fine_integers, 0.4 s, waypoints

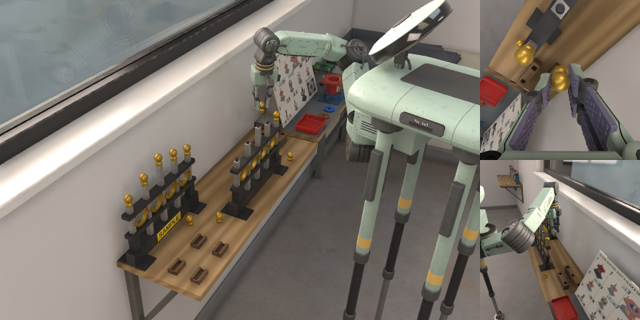R 610 76 279, 12 -8 -99, 55 83 0, 22. Base. Camera -439 1330 1096, 57 -62 -55, -74 -68 0
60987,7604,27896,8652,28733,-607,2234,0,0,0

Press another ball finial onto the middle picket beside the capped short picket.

55277,11341,29439,11511,27796,-835,0,-2,0,1
